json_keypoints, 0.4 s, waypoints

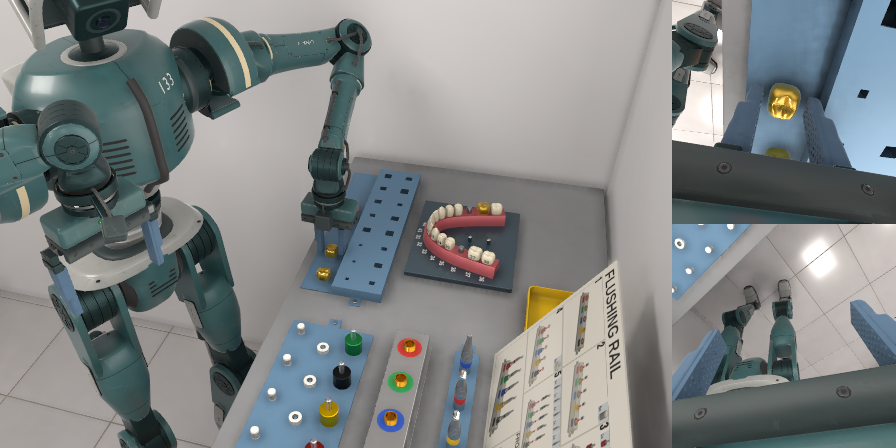R 358 -213 370, 0 0 -100, 0 -100 0, 110. L 243 306 27, 1 0 -100, 92 38 1, 37. Base. Camera 982 -467 923, -54 58 -62, 74 67 -3
{"right": {"points": [358.2, -212.6, 490.2, 358.2, -147.6, 370.2, 358.2, -277.6, 370.2]}, "left": {"points": [242.4, 305.8, 146.6, 269.2, 317.2, 26.7, 216.7, 295.5, 26.4]}, "base": [0.0, 0.0, 0.000]}

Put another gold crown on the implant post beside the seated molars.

{"right": {"points": [358.1, -212.9, 491.2, 358.1, -147.8, 371.2, 358.1, -277.8, 371.1]}, "left": {"points": [242.2, 305.8, 138.5, 269.4, 316.8, 18.8, 216.5, 295.9, 18.3]}}
